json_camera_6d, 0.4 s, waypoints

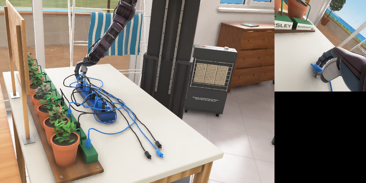R -304 -74 1404, -21 92 34, -75 -37 54, 17, tips 13 25 104, 19 54 105, 5 54 105, -8 34 55, -18 33 50. Base. Camera 536, 9 -91 -40
{"arm": {"position": [-0.304, -0.074, 1.404], "rotation": [-0.623, 0.137, -0.770, -0.752, -0.375, 0.542], "gripper": 0.017, "thumb": [0.013, 0.025, 0.104], "index": [0.019, 0.054, 0.105], "middle": [0.005, 0.054, 0.105], "ring": [-0.008, 0.034, 0.055], "little": [-0.018, 0.033, 0.050]}, "base": [0.000, 0.000, 0.000]}

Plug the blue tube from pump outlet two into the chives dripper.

{"arm": {"position": [-0.304, -0.073, 1.406], "rotation": [-0.623, 0.139, -0.770, -0.753, -0.375, 0.541], "gripper": 0.000, "thumb": [0.014, 0.040, 0.099], "index": [0.018, 0.047, 0.103], "middle": [0.004, 0.047, 0.102], "ring": [-0.008, 0.034, 0.052], "little": [-0.018, 0.033, 0.048]}, "base": [0.000, 0.000, 0.000]}
